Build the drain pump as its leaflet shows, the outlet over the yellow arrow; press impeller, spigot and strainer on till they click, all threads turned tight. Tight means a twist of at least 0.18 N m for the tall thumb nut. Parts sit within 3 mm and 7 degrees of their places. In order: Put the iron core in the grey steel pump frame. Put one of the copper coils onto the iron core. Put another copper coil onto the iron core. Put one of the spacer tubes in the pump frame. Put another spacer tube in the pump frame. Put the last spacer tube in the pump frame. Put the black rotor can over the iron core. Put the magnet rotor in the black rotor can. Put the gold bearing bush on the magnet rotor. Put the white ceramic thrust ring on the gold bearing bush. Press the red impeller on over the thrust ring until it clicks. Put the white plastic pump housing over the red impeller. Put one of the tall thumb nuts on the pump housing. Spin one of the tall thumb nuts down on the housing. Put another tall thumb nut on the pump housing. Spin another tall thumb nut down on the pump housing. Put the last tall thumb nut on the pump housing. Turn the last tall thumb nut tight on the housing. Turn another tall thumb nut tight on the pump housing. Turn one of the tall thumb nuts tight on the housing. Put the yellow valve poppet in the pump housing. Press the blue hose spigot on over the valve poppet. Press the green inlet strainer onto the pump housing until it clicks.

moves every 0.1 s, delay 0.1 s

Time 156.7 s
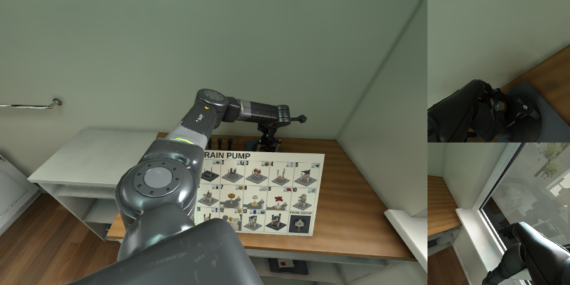C541 R624544227500600500591500542096t515488623i521606624m504606625r487607622l472604602e601536148 L568634415501600503500503400008t517470607i518437608m506456568r490458560l478459554e496563360 E565541

Lt500502500i500498500
Lt500502500i500497499
Lt500504501i500496500
Lt499507500i499493499m500500503r500500502l500500502
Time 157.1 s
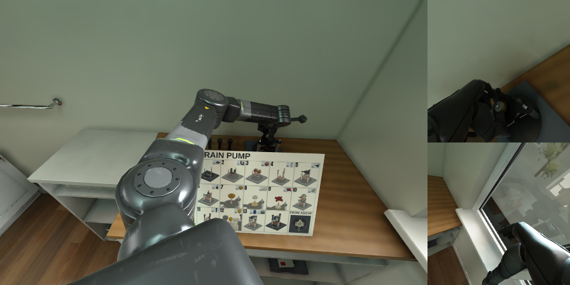C541 R624544227500600500591500542096t515488623i521606624m504606625r487607622l472604602e601536148 L568634415501600503500503400012t517472607i518434608m506456567r490458560l478459554e496563360 E565541

Lt499507500i499495500m500500505l501502503
Lt499506500i499498500m500500506
L499498499t501500500r500500502l501501503
L495491498500499500500t501498500m500500503l500500502
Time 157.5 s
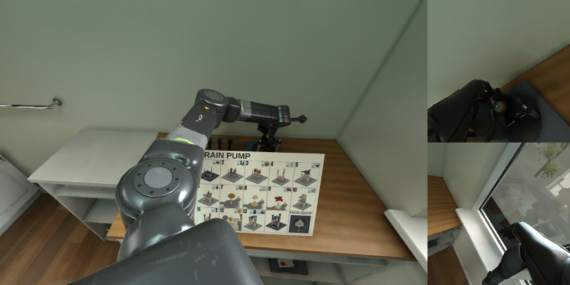C541 R624544227500600500591500542096t515488623i521606624m504606625r487607622l472604602e601536148 L568634415501600503500503400021t516479607i517430608m506456572r490458562l479461557e496563360 E565541

L488480497500498500500r499500502
L475478493500495500500r500500502l500500501
L459487489500492500500t500499500
L448497486500490500500r500501501
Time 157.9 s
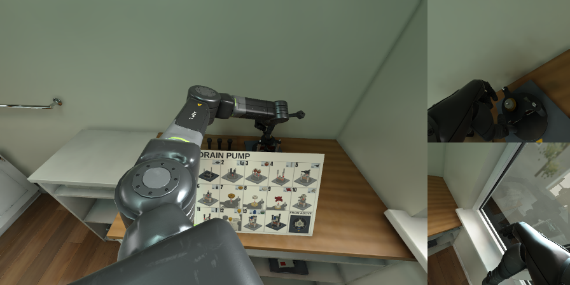C541 R624544227500600500591500542096t515488623i521606624m504606625r487607622l472604602e601536148 L561628413501600504505504400019t517477607i517430608m506456574r490459565l479461559e491561361 E565541

L445501486499490500500r500501501
L445501486499490500500
L446500485499490500500
L446500485499490501500
